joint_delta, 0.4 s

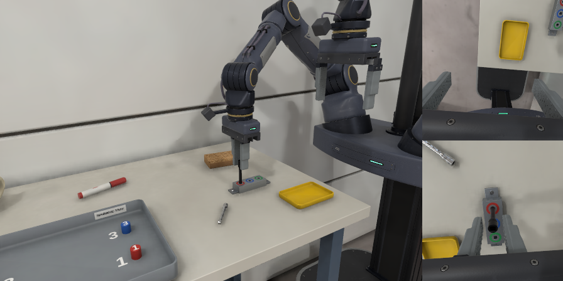R joints -15 55 4 71 -25 63 31, 570 -60 81, 0 0 -100, 0 -100 0, 26. L joints -22 19 2 93 -19 77 30, 429 123 260, 0 0 -100, 0 -100 0, 110. Torso joints 540. Camera 954 542 382, -42 -85 -32, -89 46 -4

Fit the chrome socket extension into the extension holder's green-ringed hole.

R495484502494505522496500 L500500500501500500500500
